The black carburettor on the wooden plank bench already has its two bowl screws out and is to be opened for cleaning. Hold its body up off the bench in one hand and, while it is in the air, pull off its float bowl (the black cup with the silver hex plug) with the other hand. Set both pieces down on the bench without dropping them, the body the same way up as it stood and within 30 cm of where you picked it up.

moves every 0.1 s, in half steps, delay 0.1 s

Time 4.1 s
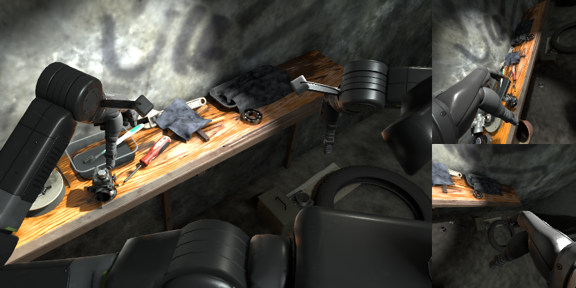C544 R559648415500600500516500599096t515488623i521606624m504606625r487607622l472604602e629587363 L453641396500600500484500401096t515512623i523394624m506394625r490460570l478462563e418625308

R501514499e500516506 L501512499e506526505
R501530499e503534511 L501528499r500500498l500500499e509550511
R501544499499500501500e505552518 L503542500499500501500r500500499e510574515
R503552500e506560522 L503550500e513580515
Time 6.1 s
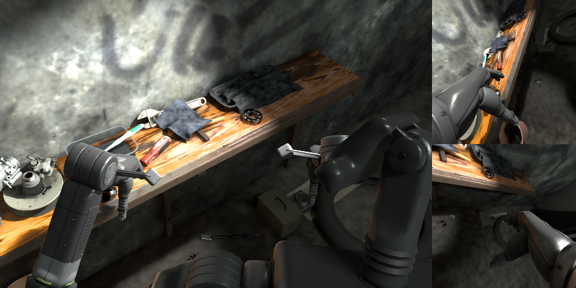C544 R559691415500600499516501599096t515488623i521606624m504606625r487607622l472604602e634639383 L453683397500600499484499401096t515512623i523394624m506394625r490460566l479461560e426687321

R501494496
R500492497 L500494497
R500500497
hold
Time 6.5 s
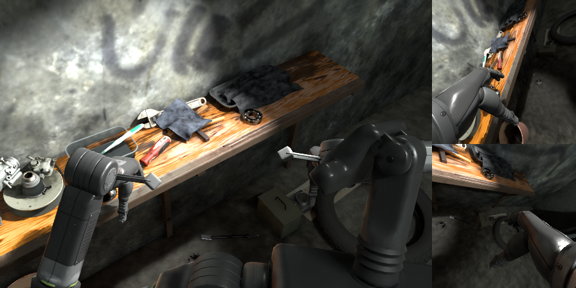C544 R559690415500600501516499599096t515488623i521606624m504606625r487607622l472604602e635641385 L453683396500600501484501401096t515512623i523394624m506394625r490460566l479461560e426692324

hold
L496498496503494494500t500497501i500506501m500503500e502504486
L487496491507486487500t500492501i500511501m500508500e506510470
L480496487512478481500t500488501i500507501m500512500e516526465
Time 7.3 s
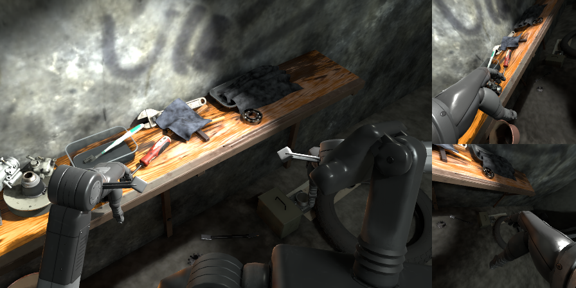C544 R559691415500600500516500599096t515488623i521606624m504606625r487607622l472604602e634642385 L448684394514599510502510400081t515501624i524407626m506404625r490460566l479461560e430698318

L474498484515472475500t500497500i500501500m500501500r500500499l501500500
L474496484515472475500t500489500i500506500m500506500r500500499l500500499
L475496485513472477500t500509499i500496499m500497500r500500502l500500501
L476498488513472477500r500500501
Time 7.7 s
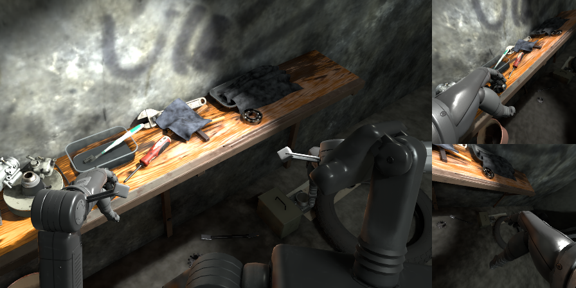C544 R559691415500600500516500599096t515488623i521606624m504606625r487607622l472604602e634642385 L444683392527593523523517404065t515491625i524411626m506410625r490460565l479461559e437707314

L477500489513472477500
L476504494515472475500
L479506499515472475500
L479510505513472477500
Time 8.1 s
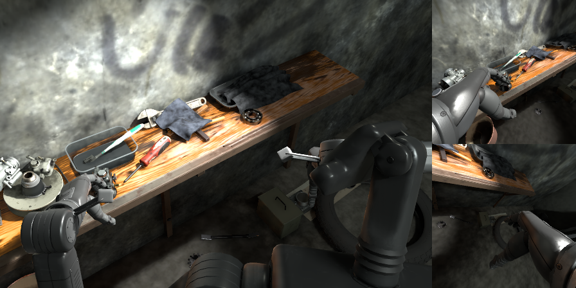C544 R559691415500600500516500599096t515488623i521606624m504606625r487607622l472604602e634642385 L439683391536585538544520413076t515498624i523408625m506408625r490460566l479461560e444714312

L481512509513472477500
L481514512513472477500
L481514512513472477500
L482514513516472477500
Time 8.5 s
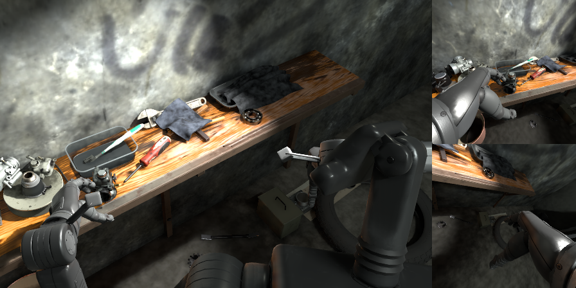C544 R559691415500600500516500599096t515488623i521606624m504606625r487607622l472604602e634642385 L435685393541575552563519424076t515499624i523407625m506408625r490460566l479461560e452720312

L483514512516472477500
L483514512513472477500
L482514511513472477500
L481514512515472475500
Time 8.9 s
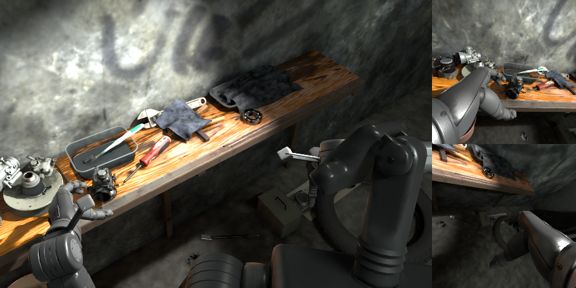C544 R559691415500600500516500599096t515488623i521606624m504606625r487607622l472604602e634642385 L431688396540562567578515439076t515499624i523407625m506408625r490460566l479461560e460726314

L483514512513472477500
L486512512512474478500
L488510510512478481500
L490508507509482484500
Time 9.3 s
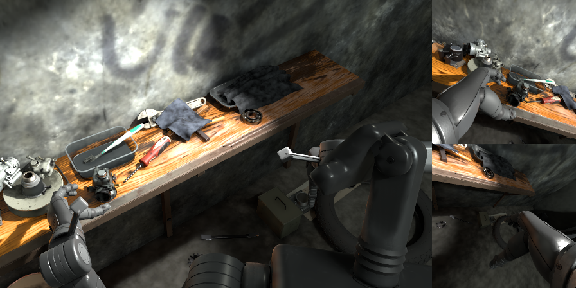C544 R559691415500600500516500599096t515488623i521606624m504606625r487607622l472604602e634642385 L428691400536550579590506456076t515499624i523407625m506408625r490460566l479461560e469731318

L492506506508486488500
hold
L499498499503496497500
hold
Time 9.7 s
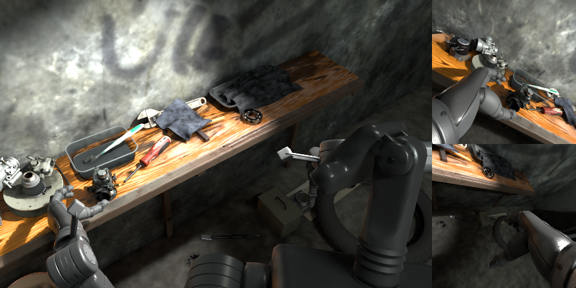C544 R559691415500600500516500599096t515488623i521606624m504606625r487607622l472604602e634642385 L426692401532542585594500465076t515499624i523407625m506408625r490460566l479461560e474733321

hold
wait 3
L501494499
Le500500508
hold
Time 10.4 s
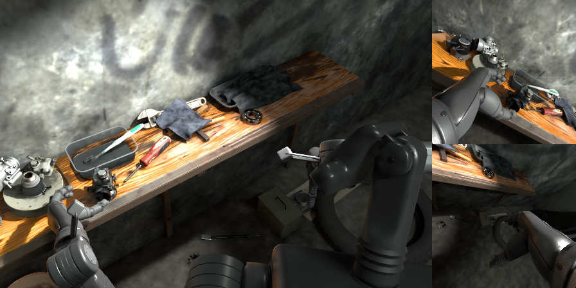C544 R559691415500600500516500599096t515488623i521606624m504606625r487607622l472604602e634642385 L426692401531542585594500465076t515499624i523407625m506408625r490460566l479461560e474733321

hold
hold
L510506515
L520514535499500501500
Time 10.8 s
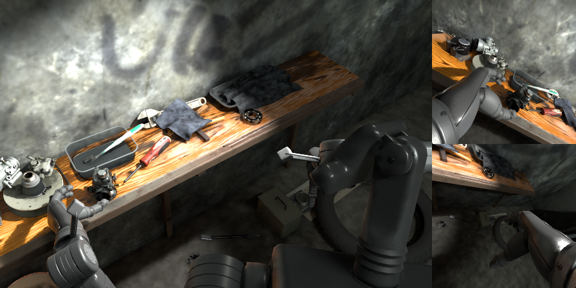C544 R559691415500600500516500599096t515488623i521606624m504606625r487607622l472604602e634642385 L426692401531542585594500466076t515499624i523407625m506408625r490460566l479461560e475733322

L526520549
L526520549
L525518540
L524512527t500497500i500504500m500503500
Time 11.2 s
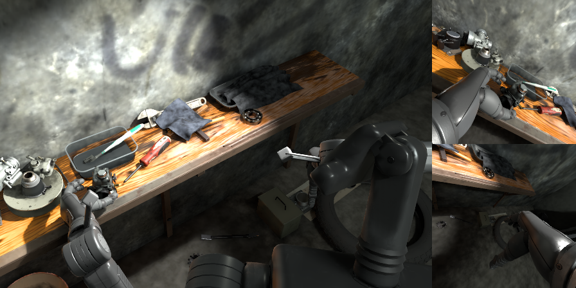C544 R559691415500600500516500599096t515488623i521606624m504606625r487607622l472604602e634642385 L430696410531543585594500465076t515499624i523407625m506408625r490460566l479461560e478734325

L516506515t500495500i500506500m500505500
L507502507t500495500i500506500
Lt500495500i500506500m500505500
L501498499t500495500i500506500m500505500
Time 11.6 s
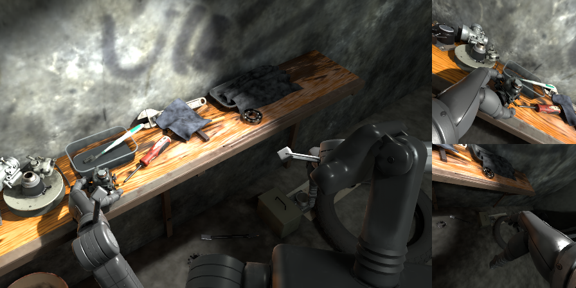C544 R559691415500600500516500599096t515488623i521606624m504606625r487607622l472604602e634642385 L433698414531543585594500466066t515494624i523414625m506413625r490460566l479461560e482735327

Lt500495500i500505500m500505500
Lt500496500i500505500m501505500
Lt500496500i501500500m501505500
Lt500496500m500505500
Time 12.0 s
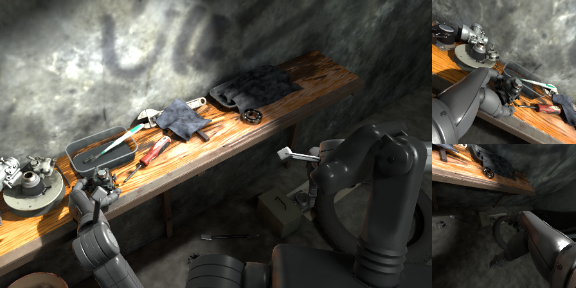C544 R559691415500600500516500599096t515488623i521606624m504606625r487607622l472604602e634642385 L433698414531543585594500466055t515488624i523419625m506419625r490460566l479461560e482735327

Rm500497500 Lt500496500m500505500
Ri498500500m500480498r500487501l500497502 Lt500496500m500505500
Ri496500500m500453483r500460494l502476507 Lt500496500m500500499
Ri495500500m502445459r502440468l506444494 Lt500496500m500499499
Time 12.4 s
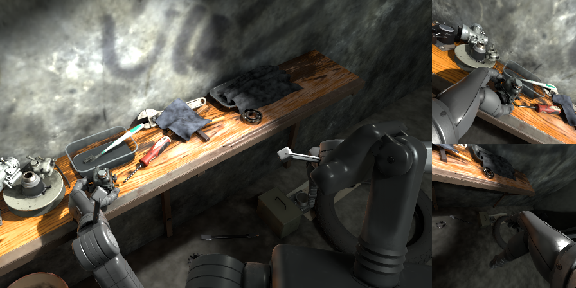C544 R559691415500600500516500599096t515488623i520606624m504591624r487597623l472602604e634642385 L433698414531543585594500466048t515484624i524418625m507423626r490460566l479461560e482735327

Rm503463455r503451451l507440465 Lt500499500i499501500m500502499
Ri498500500m502486469r503478455l504465454 Lt500497500i499503500m500504500r500500498l500500498
Rl501493468 Lr500500497
Rm500500496l500501487 Lr500500497l501500497
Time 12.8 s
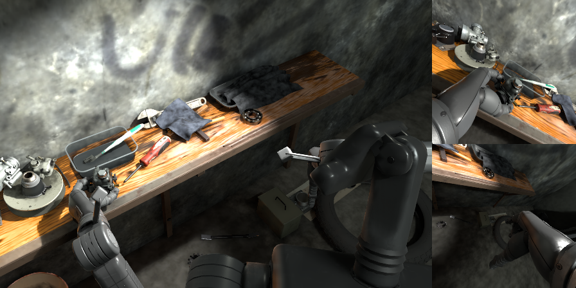C544 R559691415500600500516500599071t515488623i516605624m506544576r490540571l478538568e634642385 L433698413531543585594500465047t515483625i523419625m507423625r490460565l478461559e482735327

Rr500500498 Lt501496499m500504499r500500497
Rr500500499l501500497 Lt501486497i500507499m500508498r500499498l500499498
Lt503473493i499514498m499515496r500499498
Lt504465489i499518497m499519494r500499498l500499498
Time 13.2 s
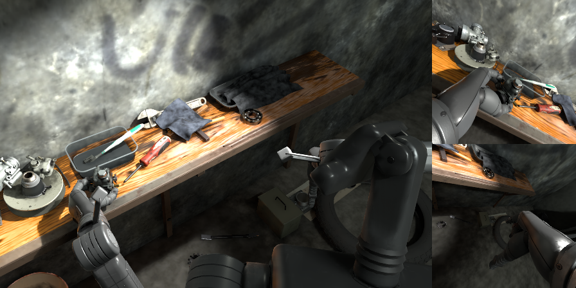C544 R559691415500600500516500599072t515488623i515606624m506544574r490540567l479539560e634642385 L433698414531543585594500466041t515479624i524421625m507425625r490459561l479460556e482735327

Lr500500497l500499498
Lt504466489i499517497m499521493r499500497l500499498
Ll500499498
Lr500499498l500499498
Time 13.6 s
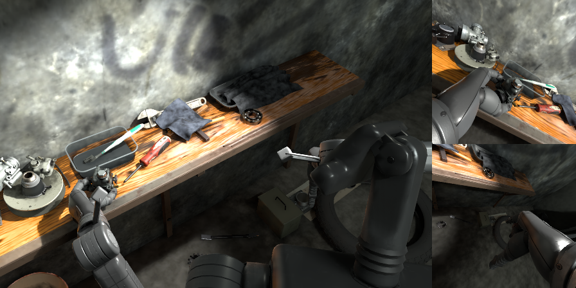C544 R559691415500600500516500599072t515488623i515606624m506544574r490540567l479539560e634642385 L433698414531543585594500466039t514478624i524423625m506425625r490459558l478459553e482735327

hold
R497492500500498503500t500504501i500496501 L503488497
R488480508499492510500t500510502i500491502 L505468494t505466488r500499499l500500499
R475466515496486519500t500511501i500488501 L514444491500502500500
R465454522495480526500t500513500i500487500 L534424490500510500500
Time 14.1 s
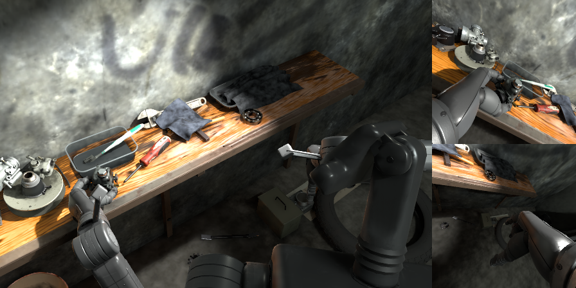C544 R557689416496600499513501599061t515495625i515598625m506544574r490540567l479539560e635642385 L433695413531543585594500465039t514478624i524423625m506425625r490458556l478458551e481735328

R460448525494476530500t500510500i500489500 L554426495500522500500
R457444528494476533500t500511500i500489500 L572446505500532500500
R457444528496476534500t500505500i500495500 L583468514500538500500e478490521
R457446528496476534500t500504500i500496500 L590480518499542499500
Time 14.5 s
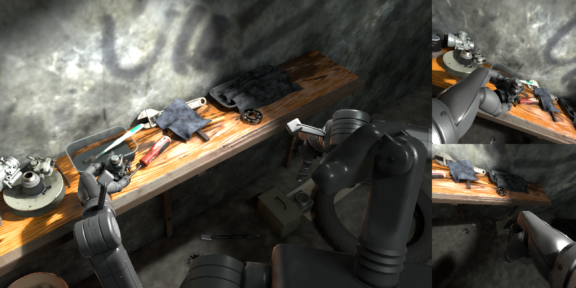C544 R548680421478597493497506600040t515509625i515583626m506544574r490540567l479539560e637643384 L444684413544543579588500452039t514478624i524423625m506425625r490457556l478458551e471731332

R457446528494474533500t500503500 L591480519500542500500
R456446527494474533500 L590480518500542500500
R454446529496476534500t500505500i500493500r500500499 L591480519501542499500
R456446530496476534500t500499500i500499500 L590480521500542497500
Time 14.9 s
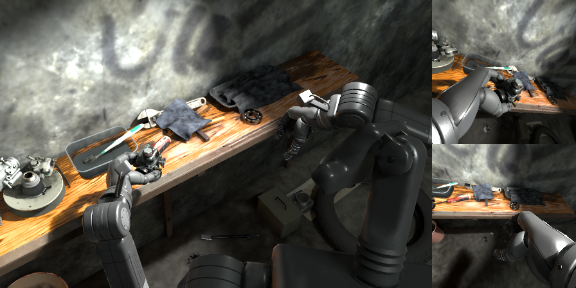C544 R538669426459590483478508597035t515512625i515580626m506544574r490540566l479539560e636647385 L463681417564543564571499429039t514478624i524423625m506425625r490457556l478458551e469730336

R456446530494476533500t500501500 L590482521499542499500t506467489i498517497e490488540
R454446529494476533500 L588482520500542500500e492488544
R453450527494476533500t500501500 L588480520500542500500e496486545
R451456523495476531500 L588480520500540500500e495486547
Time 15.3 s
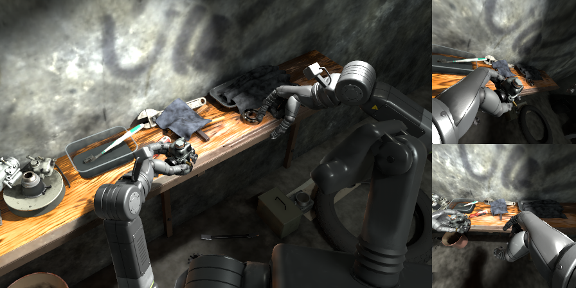C544 R529659432445578472461505592033t515513625i515580626m506544574r490540566l479539559e630651387 L481678420579543543548498412039t515478624i523423625m505426625r490457556l478458551e466728343

R451468514497480527500 L581480518499538499500e497486547
R446496499498486520500 L573486516499532499500
R450518486498492511500 L558486513500526500500
R458528480 L548486510501520499500
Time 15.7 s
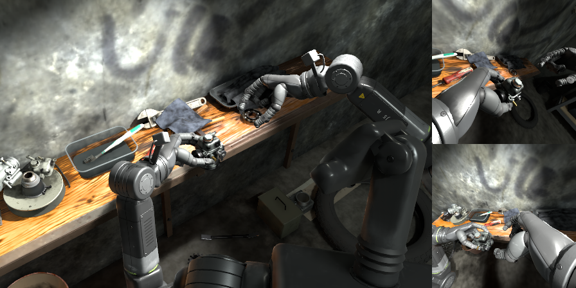C544 R518655434437568462449501586033t515513625i515580626m506544574r490540566l479539559e621655389 L496676423587543522526497404039t515478624i523423625m505426625r490457556l478458551e466725351

R475522482500500503500 L533488506501514499500
R487512488 L517492502
hold
L501496499500500500500
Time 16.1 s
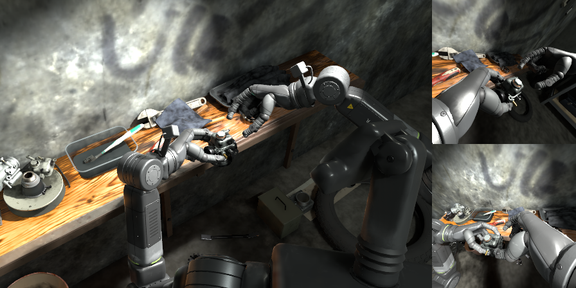C544 R513659432436567462448500586033t515513625i515580626m506544574r490540566l479539559e618659389 L502675425589543515518497402039t515478624i523423625m505426625r490457556l478458551e466723356

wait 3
R503496497
R504494496
hold
hold
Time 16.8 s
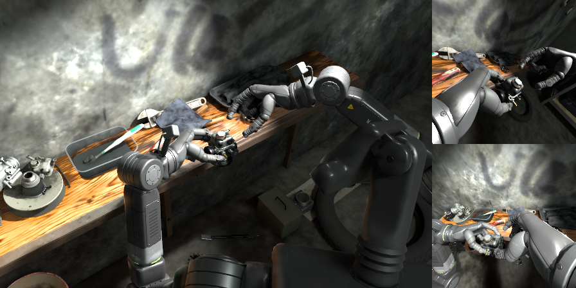C544 R514659431436567462448500586033t515513625i515580626m506544574r490540566l479539559e618659389 L502675425589543515518497402039t515478624i523423625m505426625r490457556l478458551e466723356

hold
hold
Lt504467489
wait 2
R485512489497500500500
R471526484496500502500
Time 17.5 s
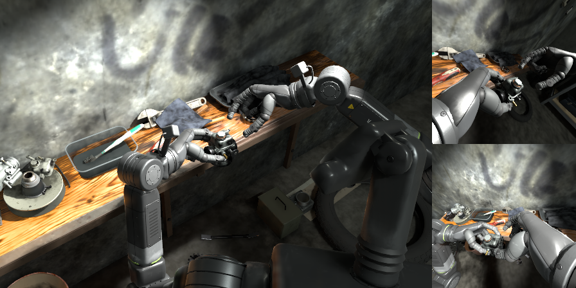C544 R514659431436567462448500586033t515513625i515580626m506544574r490540566l479539559e618659389 L502675425589543515518497402039t514478624i523423625m505426625r490457556l478458551e466723356

R467532480496500502500e485510502
R474524484t500503500i500497500e493496502
R485512486t500505500i500495500e497492500 L500494497
R494504492t500505500e497498500
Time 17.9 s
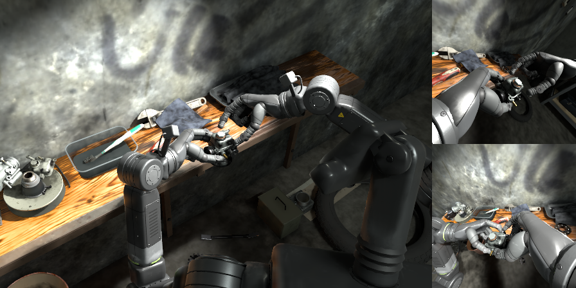C544 R508664429436566460448502586032t515514625i515579626m506544574r490540566l479539559e616660390 L502675425589543515518497402039t514478624i523423625m505426625r490457556l478458551e466723356

Rt500505500i500495500
R501500499t500504500i500495500
Rt500504500i499500500
Rt500505499i500494499
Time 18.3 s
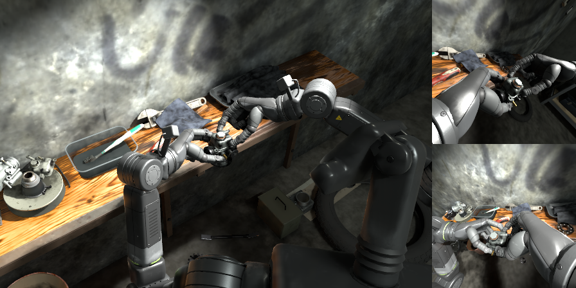C544 R507665428436565460449502586025t515519625i515574626m506544574r490540566l479539559e616659390 L502675425589543515518497402039t514478624i523423625m505426625r490457556l478458551e466723356

Rt501517496i502482496m500500497r500501498l500501498
Rt502527492i504471491r500500497l500500497
Rt502530490i504469489m500500497
Rt502531490i504468489m500500497r500500497l501500498
Rm500500497r500500497l501501498
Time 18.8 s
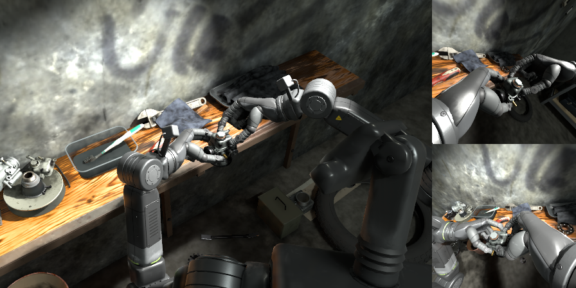C544 R507665428436565460449502586021t515522624i514572625m506544571r491540563l479539557e616659390 L502675425589543515518497402039t514478624i523423625m505426625r490457556l478458551e466723356

Rm500500497l501501498
Rm500500497r500500497l500500498
hold
R501494499m500500497r499501497l500500498
R501492499
R503488497
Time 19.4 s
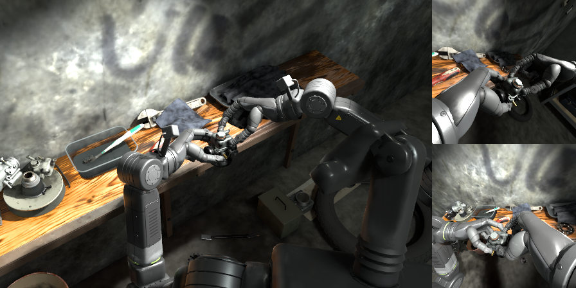C544 R507665428436565460448502586021t515522624i514572625m506544566r490540558l479540553e616659390 L502675425589543515518497402038t514478624i523423625m505426625r490457556l478458551e466723356

R503486497m500501498r500501499l500501499
R503482497
R501482499
R501480499r500501499l500501499
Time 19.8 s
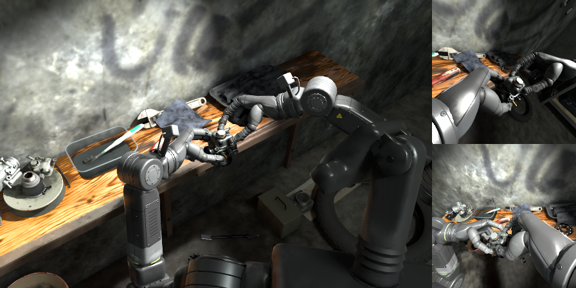C544 R507663428436565460449502586022t514522624i514572625m506545563r490541557l478541552e616658390 L502675425589543515518497402039t514478624i523423625m506426625r490457556l478458551e466723356

R501478499e497480500
R503472497e499472501
R503470497e499470501 Lt503467489m500521492
R503478497e497482500
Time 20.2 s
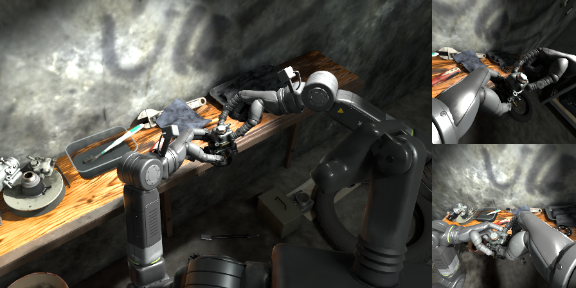C544 R507659428436566460449502586022t514522624i514572625m506545563r490542556l478542551e616654390 L502675425589543515518497402039t514478624i523423625m506426625r490457556l478458551e466723356

Re497492500
hold
hold
R501496499
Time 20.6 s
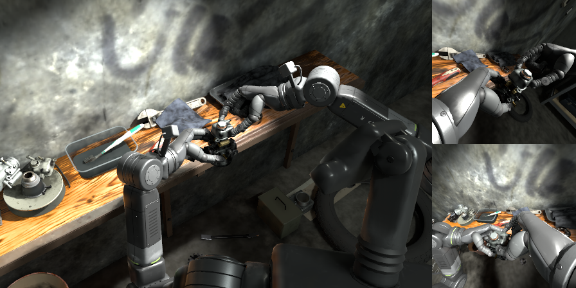C544 R507657428436565460449502586022t514522624i514572625m506545563r490542556l478542551e616652390 L502675424589543515518497402038t513478624i523423625m506426625r490457556l478458551e466723356

hold
R503496506 L493496496500496500500
R507496525e486490500 L473500491501486501500
R513504550500504500500e486480500 L451506485501476501500
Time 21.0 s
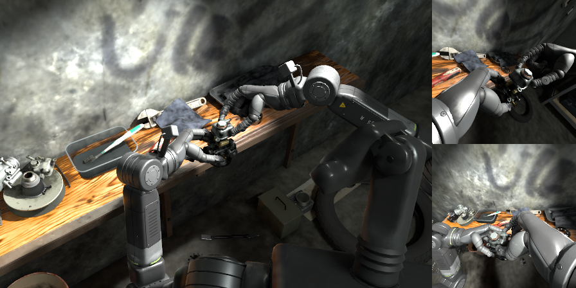C544 R507657429436565460449502586022t514522624i514572625m506545563r490542556l478542551e616652390 L501675424589543516519497402038t513478624i523423625m506426625r490457556l478458551e466723355

R517514570500510500500e487470499 L434508480503468500500
R522530576500520500500e494484500 L427510479501464499500
R524542571503532500500e504498498 L424510479500462500500
R525552561503538500500e511506500 L424508479501462501500
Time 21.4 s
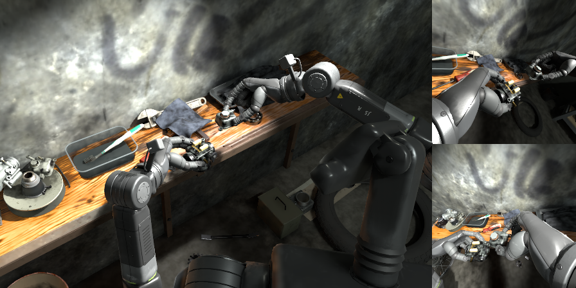C544 R510661443433566466456502590022t514522624i514572625m506545563r490542556l478542551e614647390 L488678422583542536540498408038t513478624i523423625m506426625r490457556l478458551e466726348

R523558554503540500500 L421508479501462501500
R523560554501540499500 L421512479501460501500t505467490
R522558556501540499500 L421512479500460500500
R522556556501540499500 L423510477500460500500e523514472
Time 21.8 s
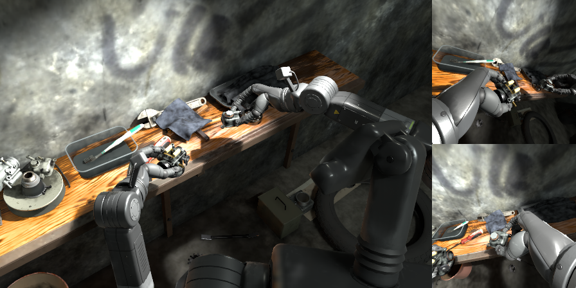C544 R514673455427566485481501598022t514522624i514572625m506545563r490542556l478542551e617647389 L472680419571543556563499422039t513478624i523423625m506426625r490457556l478458551e467729339

R520558554503540500500e480524504 L424508479503462500500
R519560553503538500500e475550504 L424510481501462501500
R512568549501534499500e466562504 L426512480501462501500
R504568542501526499500 L423510480501460501500
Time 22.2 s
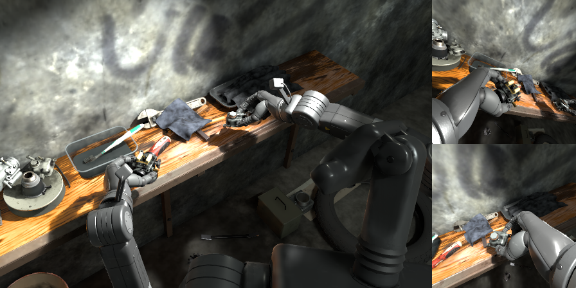C544 R518685467426567505506500600022t514522624i514572625m506545563r490542556l478542551e614651390 L456683416554542573581499441039t514478624i523423625m506426625r490457556l478458551e472731334

R495564531500516500500 L424510479500460500500
R491552522 L427510481501462499500
R491540513 L432514485503464500500
R495528506 L443526491501470501500
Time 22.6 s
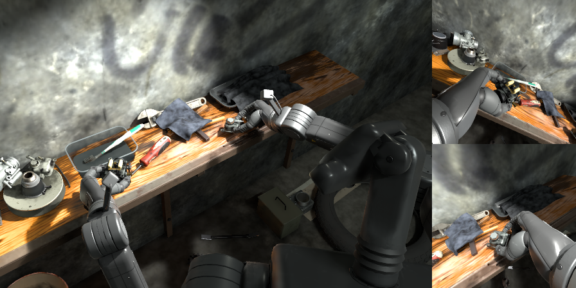C544 R517697474427567511516500599022t514522624i514572625m506545563r490542556l478542551e607659390 L440686413534542584593499463039t514478624i523423625m506426625r490457556l478458551e475733332

R499520501 L458538499500480500500
R501510499 L475542504500490500500
R501506499 L488538508
L495528506
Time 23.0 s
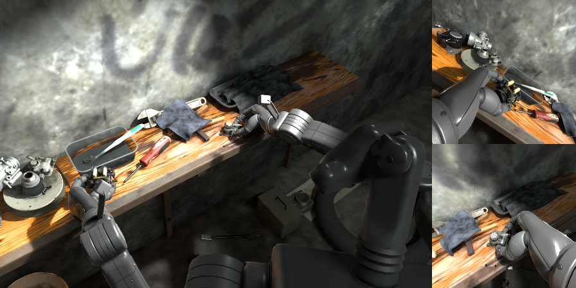C544 R516702475427567512516500599022t514522624i514572625m506545563r490542556l478542551e604662390 L432694413523542588597499475039t513478624i523423625m506426625r490457556l478458551e481735330

L499518501
R501500496 L500510500t506467489
L501504499
hold
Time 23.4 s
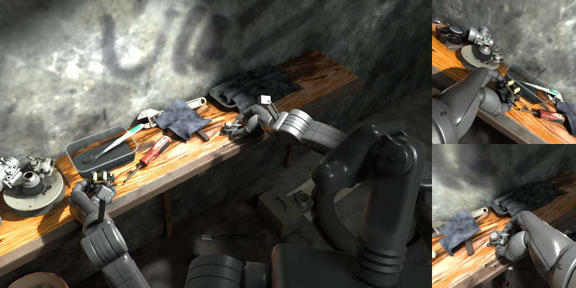C544 R516702475427567512516500599022t514522624i514572625m506545563r490542556l478542551e604663390 L432698414523541588597500475039t514478624i523423625m506426625r490457556l478458551e484735328

hold
hold
L501496499500500500500
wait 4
Rt501516496i503484496 Lt502483496i500508499m500511497
Rt500501500i500499500 Lt501500500i500501500m500501500
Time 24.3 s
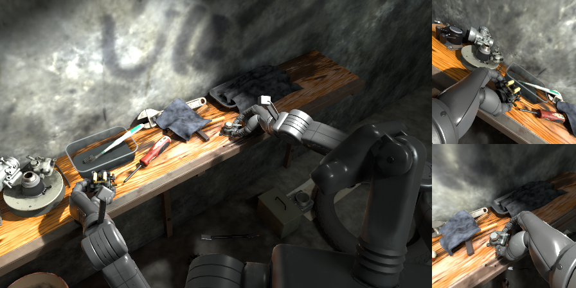C544 R516702475427567512516500599022t514522624i515572625m506545563r490542556l478542551e604663390 L432698414523542588597500475039t515478624i523423625m506426625r490457556l478458551e485735327

Rt500499500i500501500 Lt500501500i500499500m500499500
Rt500499500i499501500 Lt500501500i500498500m500498500
Rt500499500i500502500 Lt500501500i500498500m500498500
Rt500498500i500502500 Lt501502500i500497500m500497500
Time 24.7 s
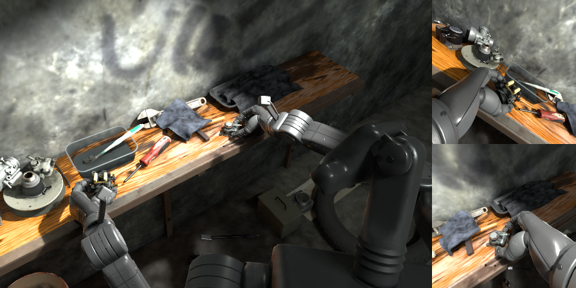C544 R516702475427567512516500599026t515519625i514575625m506545563r490542556l478542551e604663390 L432698414523542588597500475044t514481624i523421625m506424625r490457556l478458551e485735327

Rt500492500i500508500m500499504r500500503l500499503 Lt501510500i500492500m500492500r500500503l501502502
Rt500493500i500506500m500499506r500499504 Lt502517500i500487500m500487500r500501504l500501503
Rt500496500i500503500m500500506r500498507l501498506 Lt502519499i500489500m500489500r500502507l501502506
Rm500500506l500499503 L501498499t500508500i500495500l500500504
Rt500501500m500500505r500500504l500500503 Lt500501500i500501500r500500503l500500502
